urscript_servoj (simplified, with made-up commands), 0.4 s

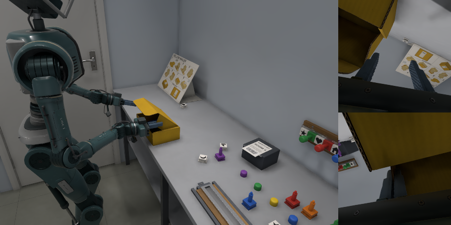R joints 1 16 -45 95 -83 -40 101, 487 -77 875, 100 9 -3, -9 100 5, 2. L joints -13 39 -40 123 -51 -53 93, 401 195 883, 95 3 -32, -10 97 -22, 62. Torso joints 458. Base. Camera 198 -1086 1456, 28 85 -44, 95 -32 0
right: servoj([0.0090, 0.2772, -0.7826, 1.6554, -1.4535, -0.6954, 1.7544])
right: rq_move(250)
left: servoj([-0.2341, 0.6762, -0.6999, 2.1525, -0.8818, -0.9180, 1.6281])
left: rq_move(111)
set_torso([0.458])
set_base([0.000, 0.000, 0.0000])

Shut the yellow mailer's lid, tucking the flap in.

right: servoj([0.0089, 0.2752, -0.7827, 1.6521, -1.4549, -0.6962, 1.7548])
right: rq_move(254)
left: servoj([0.1039, 1.0420, -0.7242, 2.2092, 0.0732, -0.7579, 1.4726])
left: rq_move(15)
